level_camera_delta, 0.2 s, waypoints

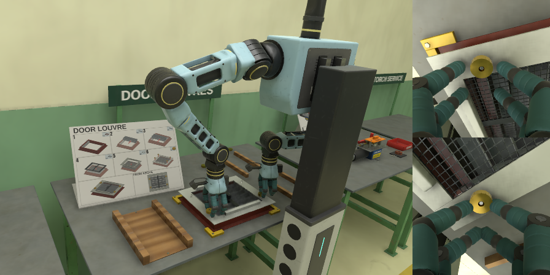R 297 628 1103, 9 100 0, -5 0 100, 16, tips 17 -16 130, 19 16 130, -19 5 127, -19 -5 127. L 84 628 963, 8 100 3, -34 0 94, 34, tips 19 25 131, 19 -26 131, -19 -24 131, -19 24 131. Base. Camera 685, 3 35 94, 100 -9 0

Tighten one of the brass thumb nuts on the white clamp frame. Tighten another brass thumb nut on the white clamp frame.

R497500498500511500485t501515494i499473486m500485491r500516491 L500500500500500500501i500499500m500500500r500500500 B500500500
